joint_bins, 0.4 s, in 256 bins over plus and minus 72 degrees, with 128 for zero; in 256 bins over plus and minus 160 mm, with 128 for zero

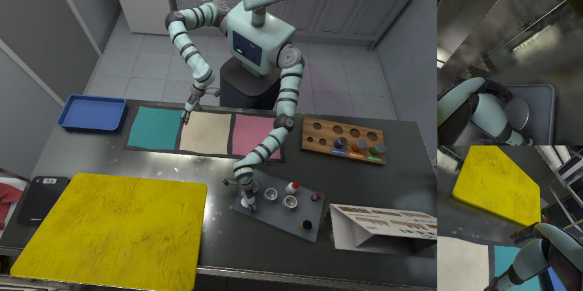R joints 117 28 -90 83 -130 86 -120, 557 63 194, 0 0 -100, 100 0 0, 81, tips 13 -10 103, 18 89 104, 3 90 105. L joints 64 47 -37 46 57 -97 108, 649 488 19, 0 0 -100, -33 -95 0, 68, tips 12 1 104, 18 -80 105, 3 -80 105. Torso joints 229. Base. Camera 906 530 1055, -33 -29 -90, -68 73 1

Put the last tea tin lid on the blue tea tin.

128 128 128 128 128 128 128 255 128 128 128 128 128 128 128 128 128 128 127 128 127 127 129 127 216 128 128 128 128 128 128 128 128 128 128 128 128 128
